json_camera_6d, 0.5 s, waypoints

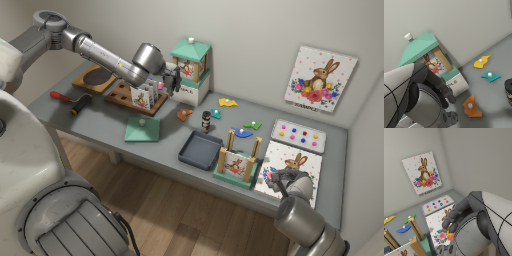R 237 141 836, -34 -1 94, 90 -29 33, 30, tips 15 27 134, 25 74 135, 6 74 135, -11 74 131. L -73 -145 1153, 4 71 70, -40 66 -64, 14, tips 16 -36 134, 26 -66 136, 7 -66 135, -11 -43 71. Base. Camera 892, 3 -71 -71
{"right": {"position": [0.237, 0.141, 0.836], "rotation": [-0.272, -0.956, -0.105, 0.898, -0.292, 0.329], "gripper": 0.030, "thumb": [0.015, 0.027, 0.134], "index": [0.025, 0.074, 0.135], "middle": [0.006, 0.074, 0.135], "ring": [-0.011, 0.074, 0.131]}, "left": {"position": [-0.073, -0.145, 1.153], "rotation": [0.915, 0.259, -0.310, -0.402, 0.656, -0.638], "gripper": 0.014, "thumb": [0.016, -0.036, 0.134], "index": [0.026, -0.066, 0.136], "middle": [0.007, -0.066, 0.135], "ring": [-0.011, -0.043, 0.071]}, "base": [0.000, 0.000, 0.000]}

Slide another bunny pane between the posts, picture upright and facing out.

{"right": {"position": [0.236, 0.140, 0.836], "rotation": [-0.273, -0.956, -0.104, 0.898, -0.292, 0.328], "gripper": 0.030, "thumb": [0.014, 0.027, 0.134], "index": [0.025, 0.073, 0.135], "middle": [0.006, 0.074, 0.135], "ring": [-0.011, 0.074, 0.131]}, "left": {"position": [-0.189, -0.231, 1.272], "rotation": [0.866, 0.014, -0.500, -0.390, 0.645, -0.657], "gripper": 0.014, "thumb": [0.016, -0.036, 0.134], "index": [0.026, -0.066, 0.136], "middle": [0.007, -0.066, 0.135], "ring": [-0.011, -0.044, 0.070]}, "base": [0.000, 0.000, 0.000]}
